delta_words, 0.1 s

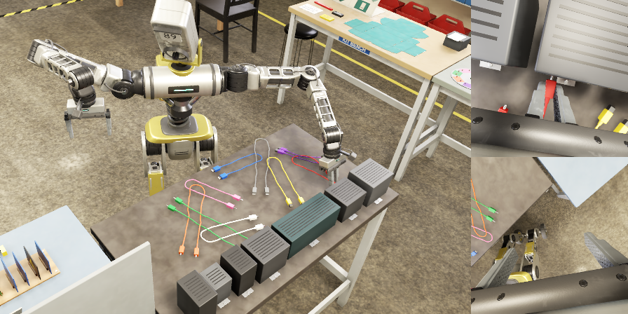R -411 951 1194, 0 100 0, -98 0 -21, 110. L 489 1230 1318, 21 95 -23, -75 0 -66, 15. Base. Camera 1289, 5 65 76, 100 -8 0

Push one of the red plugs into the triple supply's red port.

L right 8 up 1 near 9 tipaway 0 close 15 B500500500
